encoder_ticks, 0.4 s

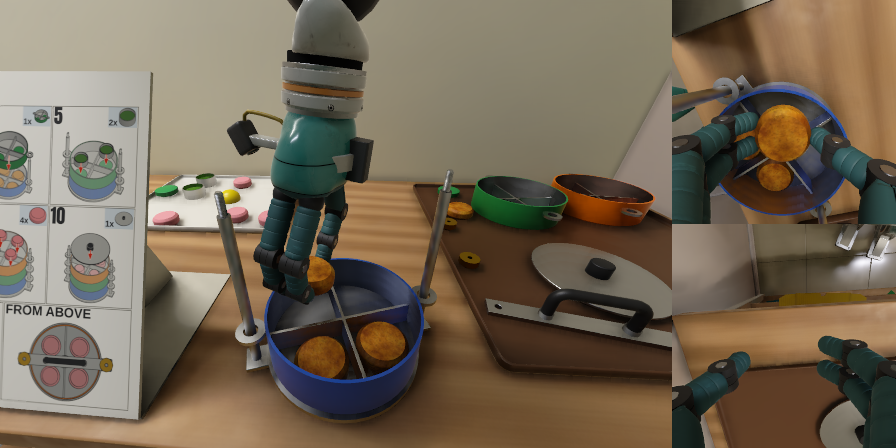R joints 80 80 -81 99 95 -74 -73, 457 -364 102, -1 0 -100, -33 95 0, 57, tips 0 -38 145, 12 37 146, -12 36 146. L joints 113 51 -116 115 -79 57 77, 376 148 85, -6 8 -99, 100 0 -6, 41, tips 0 30 145, 12 -29 146, -12 -29 146. Torso joints 481. Base. Head 24 30. Camera 191 37 260, 79 35 -50, 41 -91 0
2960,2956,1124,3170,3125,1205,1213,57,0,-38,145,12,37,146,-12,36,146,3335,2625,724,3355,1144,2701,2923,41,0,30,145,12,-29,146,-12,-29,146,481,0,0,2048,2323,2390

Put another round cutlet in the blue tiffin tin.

2960,2956,1124,3170,3125,1205,1213,58,0,-38,145,12,37,146,-12,37,146,3323,2621,719,3350,1133,2694,2923,27,0,21,143,12,-22,145,-12,-23,144,481,0,0,2048,2322,2389
